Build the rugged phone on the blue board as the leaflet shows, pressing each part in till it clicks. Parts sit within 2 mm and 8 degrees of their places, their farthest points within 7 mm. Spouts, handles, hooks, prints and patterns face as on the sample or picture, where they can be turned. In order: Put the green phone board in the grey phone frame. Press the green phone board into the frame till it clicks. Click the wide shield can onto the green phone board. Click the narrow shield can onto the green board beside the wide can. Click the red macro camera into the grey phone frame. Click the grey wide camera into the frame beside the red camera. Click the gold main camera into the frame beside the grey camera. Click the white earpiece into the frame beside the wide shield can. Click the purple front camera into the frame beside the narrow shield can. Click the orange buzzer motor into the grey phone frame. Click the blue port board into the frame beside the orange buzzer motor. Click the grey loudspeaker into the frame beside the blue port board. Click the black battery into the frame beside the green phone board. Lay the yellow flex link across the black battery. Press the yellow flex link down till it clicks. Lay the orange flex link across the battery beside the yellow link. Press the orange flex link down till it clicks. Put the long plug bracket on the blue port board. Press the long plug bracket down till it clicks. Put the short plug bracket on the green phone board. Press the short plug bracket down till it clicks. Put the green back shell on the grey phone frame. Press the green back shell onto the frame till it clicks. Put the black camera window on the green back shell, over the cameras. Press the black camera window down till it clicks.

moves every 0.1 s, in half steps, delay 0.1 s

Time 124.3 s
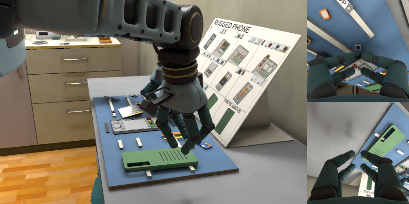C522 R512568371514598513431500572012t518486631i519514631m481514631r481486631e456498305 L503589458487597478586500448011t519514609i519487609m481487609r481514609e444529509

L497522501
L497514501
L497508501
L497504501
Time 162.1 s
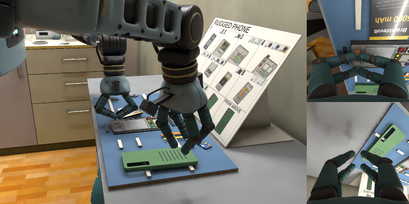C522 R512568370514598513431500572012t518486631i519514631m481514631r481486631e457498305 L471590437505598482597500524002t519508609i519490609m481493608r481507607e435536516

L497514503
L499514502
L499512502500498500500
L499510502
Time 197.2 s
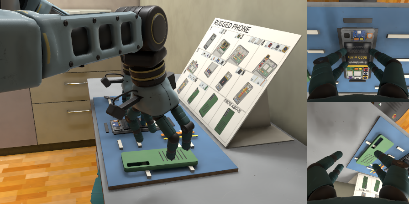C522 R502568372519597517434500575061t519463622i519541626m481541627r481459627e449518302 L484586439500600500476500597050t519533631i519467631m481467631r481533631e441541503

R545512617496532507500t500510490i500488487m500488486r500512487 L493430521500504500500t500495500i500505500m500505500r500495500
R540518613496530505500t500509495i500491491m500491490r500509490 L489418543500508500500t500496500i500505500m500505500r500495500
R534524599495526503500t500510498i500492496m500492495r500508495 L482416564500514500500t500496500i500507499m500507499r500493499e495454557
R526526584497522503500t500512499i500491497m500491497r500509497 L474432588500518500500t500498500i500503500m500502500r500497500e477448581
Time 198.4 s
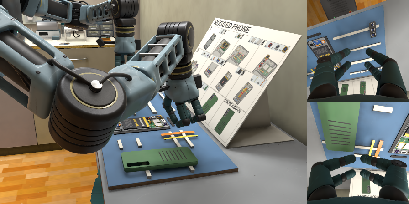C522 R517579409515599505465500594007t519489609i519512609m481512609r481488609e473540340 L474568480500600500505500600034t519525631i519475631m481475631r481525631e421524534

R517532545499514502500 L465500630502528501500
R513526538 L470498614502524501500
R511520526500508500500 L474498595502520501500
R507514519500506500500 L480498569502514501500
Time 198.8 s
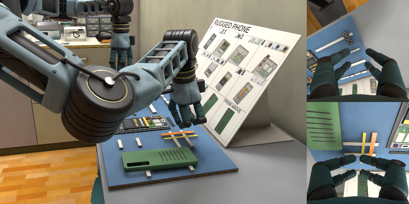C522 R520584417514599503472500596006t519489609i519511609m481511609r481489608e475541349 L469568501500600500521500598034t519525631i519475631m481475631r481525631e404518542

R506512514 L486498546502510501500
L490500524
hold
R500500500
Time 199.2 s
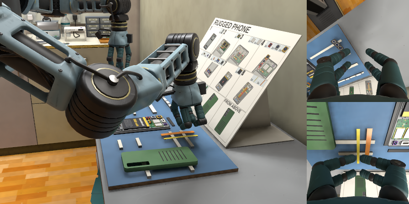C522 R521587420513599503475501597006t519489610i519511609m481511609r481489609e475542353 L466568510500600500527500596034t519525631i519475631m481475631r481525631e397515544

L498498499500500500500
L499498497
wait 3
L499498496
R499498496 L500498494
hold
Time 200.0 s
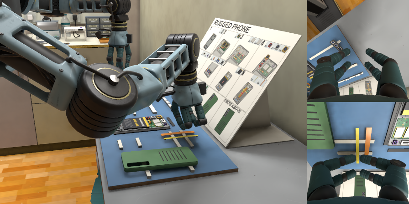C522 R521587421514599503475500597006t519489610i519511609m481511609r481489609e475542353 L466568511500600500528500596034t519525631i519475631m481475631r481525631e397515544

hold
hold
hold
R499510497502502501500
R497520497
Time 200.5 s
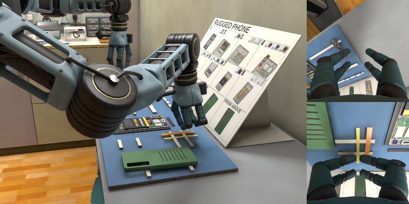C522 R521587420514599503475500597006t519489610i519511609m481511609r481489609e475541353 L466568510500600500528500596034t519525631i519475631m481475631r481525631e397515544

R497530497
R496532499
R498530499
R498522499
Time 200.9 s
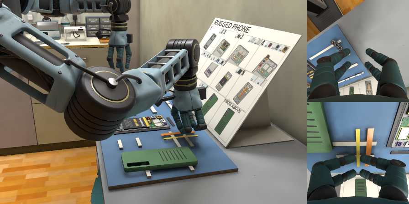C522 R521590420513599504476500597006t519489610i519511609m481511609r481489609e474543353 L466568510500600500528500596034t519525631i519475631m481475631r481525631e397515544

R498514499
R499508497
hold
hold
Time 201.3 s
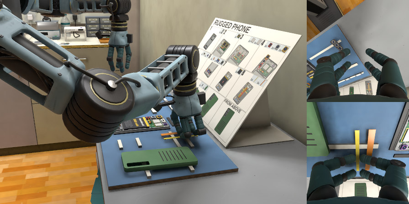C522 R521594420513599504476500597006t519489610i519511609m481511609r481489609e474544353 L466568510500600500528500596034t519525631i519475631m481475631r481525631e397515544

hold
Rt500505499i500495500m500495500r500504500
hold
Rt500505499m500495500r500505500
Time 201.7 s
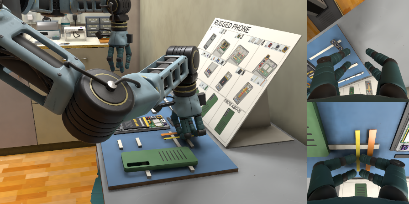C522 R521594420513599504476500597000t519493609i519508609m481508609r481491609e474544353 L466568510500600500528500596034t519525631i519475631m481475631r481525631e397515544

Rt500503500i500496500m500496500r500505500
Rt500501499i500498499m500498499r500501499
Rt500502498i500496497m500497497r500502497
Rr500502497
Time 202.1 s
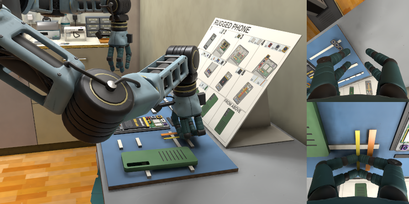C522 R521594420513599504476500597000t519493609i519507610m481506609r481493609e474544353 L466568510500600500528500596034t519525631i519475631m481475631r481525631e397515544

Rt500503498i500496497m500497498r500503498
hold
hold
R498488499
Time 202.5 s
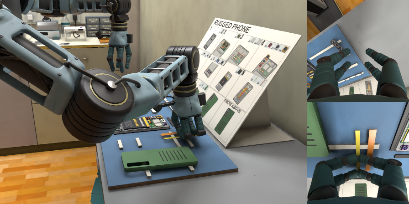C522 R521594420513599504476500597000t519493609i519507609m481506608r481493608e474544353 L466568510500600500528500596034t519525631i519475631m481475631r481525631e397515544

R496476499
R493462502
R486458506
R469464518
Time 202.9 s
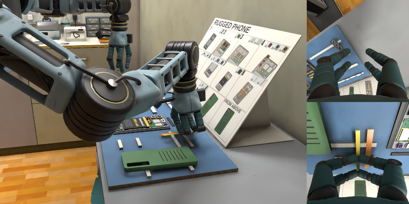C522 R521590421513599504476500597000t519493609i519507609m481506608r481493608e474543353 L466568510500600500528500596034t519525631i519475631m481475631r481525631e397515544

R448476532
R424488547
R406496558
R396498564
